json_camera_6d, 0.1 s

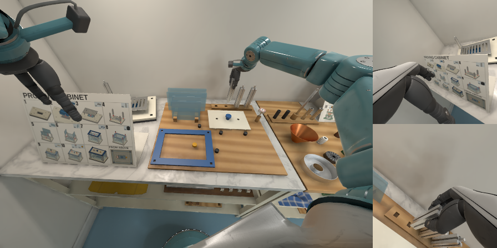R 253 -211 671, 0 70 72, 7 -72 69, 19, tips 16 28 124, 24 62 125, 6 62 126. L -270 -39 269, 0 70 72, 84 39 -38, 96, tips 15 12 123, 21 -106 124, 4 -106 125. Base. Head -22 46. Camera 508, 0 -70 -72
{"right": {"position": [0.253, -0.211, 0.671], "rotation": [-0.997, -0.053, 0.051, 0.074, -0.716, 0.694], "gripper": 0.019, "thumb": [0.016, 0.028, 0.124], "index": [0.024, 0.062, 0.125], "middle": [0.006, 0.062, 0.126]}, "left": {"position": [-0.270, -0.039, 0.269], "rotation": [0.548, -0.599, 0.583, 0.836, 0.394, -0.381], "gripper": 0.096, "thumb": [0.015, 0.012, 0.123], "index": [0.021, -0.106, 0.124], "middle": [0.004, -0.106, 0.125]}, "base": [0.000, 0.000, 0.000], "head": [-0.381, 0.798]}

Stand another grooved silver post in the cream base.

{"right": {"position": [0.257, -0.228, 0.624], "rotation": [-0.995, -0.072, 0.070, 0.100, -0.714, 0.693], "gripper": 0.004, "thumb": [0.017, 0.043, 0.121], "index": [0.023, 0.055, 0.123], "middle": [0.006, 0.054, 0.123]}, "left": {"position": [-0.270, -0.039, 0.269], "rotation": [0.548, -0.599, 0.583, 0.836, 0.394, -0.381], "gripper": 0.096, "thumb": [0.015, 0.012, 0.123], "index": [0.021, -0.106, 0.124], "middle": [0.004, -0.106, 0.125]}, "base": [0.000, 0.000, 0.000], "head": [-0.381, 0.798]}
